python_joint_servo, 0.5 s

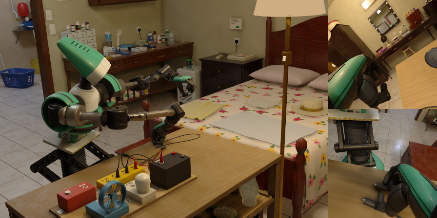R joints 104 -4 -96 54 -58 103 103, 463 55 -2, -11 -41 -91, -83 54 -15, 11, tips 17 28 107, 18 65 107, 6 43 75, -10 40 66, -21 40 59. L joints 77 75 -39 121 65 -47 29, 600 231 228, 52 -19 -83, -78 30 -55, 11, tips 18 -28 106, 17 -65 108, 7 -43 74, -10 -40 66, -21 -39 60. Torso joints 130. Camera 1271 -1707 815, -37 88 -31, 92 38 -5
right.servo_j([1.816, -0.066, -1.669, 0.942, -1.015, 1.796, 1.789])
right.gripper.move(0.011)
right.move_thumb(0.017, 0.028, 0.107)
right.move_index(0.018, 0.065, 0.107)
right.move_middle(0.006, 0.043, 0.075)
right.move_ring(-0.010, 0.040, 0.066)
right.move_little(-0.021, 0.040, 0.059)
left.servo_j([1.336, 1.311, -0.685, 2.107, 1.135, -0.829, 0.501])
left.gripper.move(0.011)
left.move_thumb(0.018, -0.028, 0.106)
left.move_index(0.017, -0.065, 0.108)
left.move_middle(0.007, -0.043, 0.074)
left.move_ring(-0.010, -0.040, 0.066)
left.move_little(-0.021, -0.039, 0.060)
torso.move(0.130)

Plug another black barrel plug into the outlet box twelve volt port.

right.servo_j([1.813, -0.067, -1.675, 0.939, -1.021, 1.792, 1.788])
right.gripper.move(0.002)
right.move_thumb(0.017, 0.034, 0.107)
right.move_index(0.018, 0.058, 0.108)
right.move_little(-0.021, 0.040, 0.060)
left.servo_j([1.338, 1.307, -0.685, 2.104, 1.135, -0.831, 0.499])
left.move_index(0.017, -0.066, 0.108)
